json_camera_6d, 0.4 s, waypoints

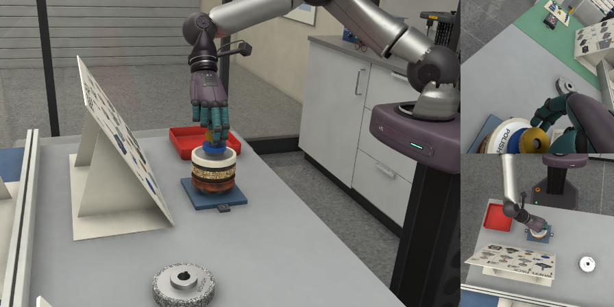R -33 -42 1019, -4 92 40, 26 39 -88, 48, tips 15 15 124, 24 78 125, 6 78 126, -10 41 61, -21 40 55. Base. Camera 504, 5 -92 -39
{"arm": {"position": [-0.033, -0.042, 1.019], "rotation": [0.965, -0.067, 0.253, 0.258, 0.394, -0.882], "gripper": 0.048, "thumb": [0.015, 0.015, 0.124], "index": [0.024, 0.078, 0.125], "middle": [0.006, 0.078, 0.126], "ring": [-0.010, 0.041, 0.061], "little": [-0.021, 0.040, 0.055]}, "base": [0.000, 0.000, 0.000]}

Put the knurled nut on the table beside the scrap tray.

{"arm": {"position": [-0.034, -0.041, 1.019], "rotation": [0.756, 0.284, -0.589, -0.653, 0.268, -0.708], "gripper": 0.048, "thumb": [0.015, 0.015, 0.124], "index": [0.024, 0.078, 0.125], "middle": [0.006, 0.078, 0.126], "ring": [-0.010, 0.041, 0.065], "little": [-0.021, 0.040, 0.059]}, "base": [0.000, 0.000, 0.000]}
